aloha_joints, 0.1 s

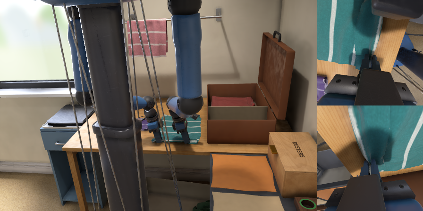R joints -32 -11 86 -15 -79 -66, 326 -128 778, 9 -24 -97, 98 21 4, 9. L joints -38 -13 88 6 -66 -42, 294 19 777, 7 -18 -98, -98 -21 -3, 11. Torso joints 811. Base. Camera -895 -507 1516, 85 37 -38, 37 -93 -8
[-0.669, -0.226, 1.541, 0.104, -1.147, -0.729, 0.11, -0.560, -0.184, 1.495, -0.261, -1.376, -1.154, 0.10, 0.811, 0.000, 0.000, 0.000]

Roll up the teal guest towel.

[-0.669, -0.226, 1.539, 0.104, -1.146, -0.730, 0.09, -0.559, -0.184, 1.493, -0.261, -1.375, -1.154, 0.07, 0.811, 0.000, 0.000, 0.000]
